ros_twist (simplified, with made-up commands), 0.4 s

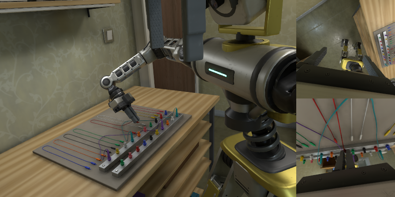R 237 -444 868, -41 53 -75, -74 -67 -6, 6. L 295 173 1268, 0 0 -100, 0 -100 0, 110. Base. Camera 411 460 1312, -24 -90 -36, -95 29 -10

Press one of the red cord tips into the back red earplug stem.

right_twist: {linear: {x: -0.073, y: -0.024, z: 0.111}, angular: {x: 0.70, y: -0.98, z: 0.92}}
right_gripper: {position: 0.000}
left_twist: {linear: {x: 0.000, y: 0.000, z: 0.000}, angular: {x: 0.00, y: 0.00, z: 0.00}}
left_gripper: {position: 0.110}
cmd_vel: {linear: {x: 0.000, y: 0.000}, angular: {z: 0.000}}
